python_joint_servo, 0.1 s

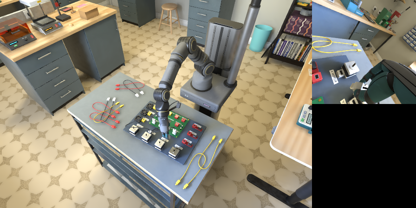R joints 23 33 32 87 9 36 -33, 577 85 945, -10 9 -99, 86 50 -4, 6, tips 13 26 104, 13 52 105, 5 38 52. Torso joints 510. Base. Camera 1006 405 1758, -51 -45 -73, -62 78 -5
arm.servo_j([0.401, 0.571, 0.553, 1.524, 0.151, 0.633, -0.577])
arm.gripper.move(0.006)
arm.move_thumb(0.013, 0.026, 0.104)
arm.move_index(0.013, 0.052, 0.105)
arm.move_middle(0.005, 0.038, 0.052)
torso.move(0.510)
base.move(0.000, 0.000, 0.000)

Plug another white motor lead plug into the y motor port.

arm.servo_j([0.455, 0.592, 0.624, 1.425, 0.153, 0.774, -0.744])
arm.gripper.move(0.000)
arm.move_thumb(0.014, 0.039, 0.100)
arm.move_index(0.015, 0.040, 0.100)
